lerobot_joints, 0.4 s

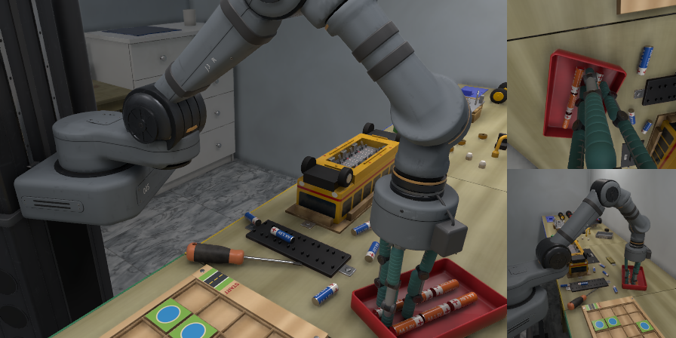R joints 13 5 39 97 -13 52 53, 586 -154 20, -1 1 -100, -100 -8 1, 29. Torso joints 659. Base. Camera 467 -644 461, -16 89 -42, 98 17 0
{"j1.pos": 12.6, "j2.pos": 5.5, "j3.pos": 38.8, "j4.pos": 97.2, "j5.pos": -13.4, "j6.pos": 52.0, "j7.pos": 53.3, "grip.pos": 22, "t1.pos": 658.9, "forward.pos": 0.0, "left.pos": 0.0, "turn_left.pos": 0.0}

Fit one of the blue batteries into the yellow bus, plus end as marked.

{"j1.pos": 12.5, "j2.pos": 5.3, "j3.pos": 37.9, "j4.pos": 97.2, "j5.pos": -13.8, "j6.pos": 53.1, "j7.pos": 53.1, "grip.pos": 22, "t1.pos": 659.0, "forward.pos": 0.0, "left.pos": 0.0, "turn_left.pos": 0.0}
